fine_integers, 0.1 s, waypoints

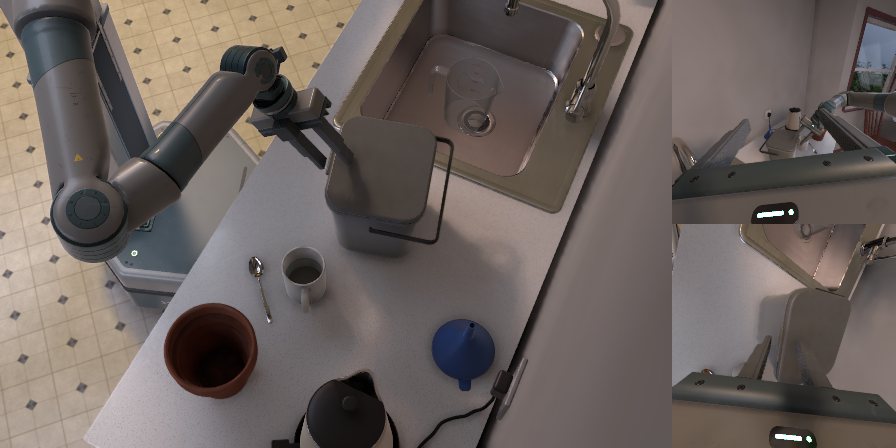R 527 -352 190, 50 -3 -86, 86 -7 51, 47. L 536 54 516, 21 -98 -7, -96 -22 18, 128. Camera 644 -1118 1390, -7 47 -88, 99 12 -2
52704,-35211,18997,19914,18440,5109,4687,53617,5415,51587,14870,-9957,11954,12800

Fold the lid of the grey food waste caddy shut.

52653,-35247,17243,20005,18529,5013,4642,53791,5437,51511,14870,-9951,11955,12800
